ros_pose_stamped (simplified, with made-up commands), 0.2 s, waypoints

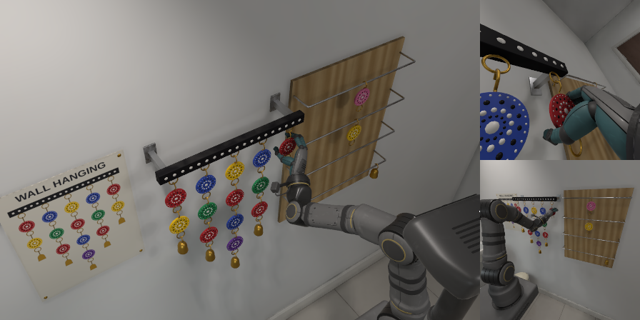R 583 -12 1259, 100 -2 -3, 0 -77 63, 38, tips 12 12 105, 18 64 106, 3 61 105. Base. Camera -203 653 2167, 60 -40 -69, -55 -84 1
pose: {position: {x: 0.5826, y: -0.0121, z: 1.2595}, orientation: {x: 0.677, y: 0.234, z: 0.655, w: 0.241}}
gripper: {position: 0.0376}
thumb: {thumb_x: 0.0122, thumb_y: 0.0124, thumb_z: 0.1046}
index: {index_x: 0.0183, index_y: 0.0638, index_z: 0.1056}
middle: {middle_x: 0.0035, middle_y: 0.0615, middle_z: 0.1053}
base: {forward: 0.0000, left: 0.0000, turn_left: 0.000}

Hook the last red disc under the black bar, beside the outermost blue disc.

pose: {position: {x: 0.5829, y: -0.0119, z: 1.2584}, orientation: {x: 0.677, y: 0.234, z: 0.655, w: 0.241}}
gripper: {position: 0.0363}
middle: {middle_x: 0.0035, middle_y: 0.0614, middle_z: 0.1054}
base: {forward: 0.0001, left: 0.0000, turn_left: 0.000}
